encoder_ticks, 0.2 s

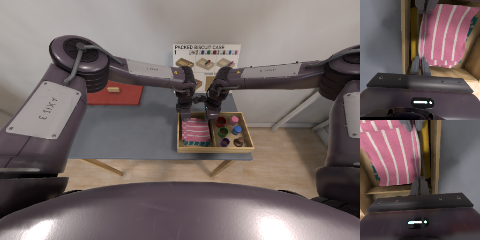R joints 103 30 -126 92 -56 12 62, 511 -150 52, 0 8 -100, 100 0 0, 3. L joints 101 1 -122 76 -57 18 78, 511 -35 63, 0 -8 -100, -100 0 0, 6. Torso joints 724. Base. Head 0 56. Camera 128 -1 622, 55 0 -83, 0 -100 0
3217,2384,615,3093,1408,2185,2756,3,3194,2056,660,2915,1404,2257,2939,6,724,0,0,2048,2048,2686

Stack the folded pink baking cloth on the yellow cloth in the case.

3218,2383,616,3089,1406,2189,2753,22,3195,2054,660,2910,1402,2261,2937,22,724,0,0,2048,2048,2686
